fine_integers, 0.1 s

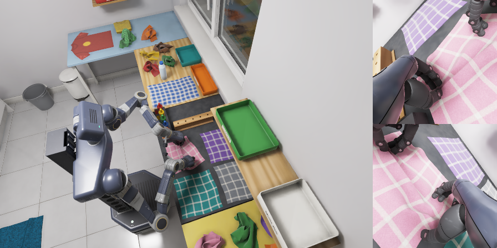R 458 -80 15, 1 1 -100, 89 46 1, 68, tips 15 6 124, 24 88 125, 5 89 124, -10 40 66, -21 39 60. L 455 91 15, 1 0 -100, -99 14 -1, 3, tips 15 -39 123, 23 -57 125, 6 -56 125, -10 -40 64, -22 -39 58. Base. Camera 361 -652 1338, 12 56 -82, 95 -29 -6
45781,-7974,1491,16363,26805,138,6792,1490,554,12428,2361,8799,12525,548,8893,12446,-1000,4017,6601,-2143,3940,5959,45539,9083,1466,-20559,23656,-83,261,1548,-3891,12324,2322,-5656,12475,591,-5647,12492,-952,-4010,6439,-2160,-3946,5807,0,0,0

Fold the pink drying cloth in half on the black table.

45798,-7979,1312,16355,26783,186,6659,1589,562,12453,2364,8782,12526,652,8785,12549,-1007,4047,6607,-2113,3972,5967,45517,9078,1272,-20561,23667,-70,1027,1446,-3341,12516,2416,-5935,12559,592,-5858,12491,-952,-4010,6639,-2060,-3946,5907,-9,-1,-1
